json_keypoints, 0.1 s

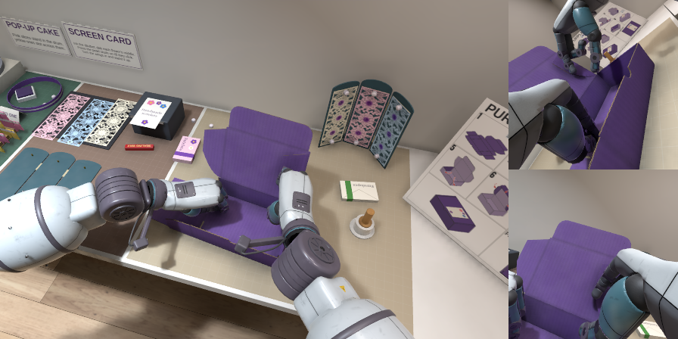R 687 -272 112, 48 31 -82, 87 -7 49, 28, tips 22 23 153, 22 89 154, 9 54 93. L 672 -136 20, 38 -23 -90, -44 80 -40, 0, tips 14 -54 150, 25 -67 155, 9 -56 78. Base. Camera 236 -320 745, 62 14 -77, 26 -97 3
{"right": {"points": [628.7, -309.1, 210.5, 665.6, -270.7, 100.3, 707.6, -273.9, 123.8], "thumb": [21.7, 23.2, 153.2], "index": [22.1, 89.5, 154.3], "middle": [8.9, 54.2, 92.5]}, "left": {"points": [626.8, -108.2, 127.8, 668.0, -128.0, 16.4, 676.8, -144.1, 24.3], "thumb": [13.9, -54.0, 150.1], "index": [25.5, -66.7, 155.2], "middle": [8.6, -55.6, 78.2]}, "base": [0.0, 0.0, 0.000]}

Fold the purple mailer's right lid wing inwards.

{"right": {"points": [607.9, -313.6, 210.9, 640.0, -274.8, 99.1, 684.8, -277.8, 122.4], "thumb": [21.8, 23.3, 153.2], "index": [21.1, 93.8, 155.3], "middle": [8.9, 54.2, 92.7]}, "left": {"points": [628.9, -108.3, 115.9, 669.1, -128.4, 4.2, 677.9, -144.5, 12.0], "thumb": [24.2, -74.2, 142.4], "index": [29.8, -38.8, 142.7], "middle": [8.6, -55.6, 78.1]}}
